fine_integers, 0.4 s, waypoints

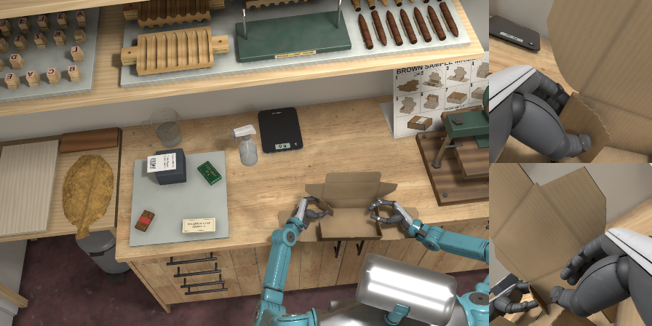R 498 -110 75, 8 99 -11, 99 -6 14, 15, tips 21 35 123, 21 65 125, 7 66 125. L 565 55 40, 15 -92 -37, -99 -16 0, 25, tips 15 -24 124, 22 -64 126, 4 -66 126. Base. Camera -240 290 1676, 54 2 -84, -8 -99 -8
49845,-10953,7518,-12785,-13578,-13084,1527,2131,3506,12268,2084,6482,12512,733,6584,12486,56550,5467,4002,16222,-13882,10980,2548,1464,-2435,12421,2160,-6412,12594,445,-6554,12580,0,0,0

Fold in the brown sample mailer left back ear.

49480,-11141,5683,-12992,-13240,-12685,2187,1555,2821,12385,2077,6466,12515,380,6472,12465,57026,4816,3949,16224,-13870,10952,0,1743,-5095,11605,2044,-4784,11998,444,-5759,12281,1,-1,0
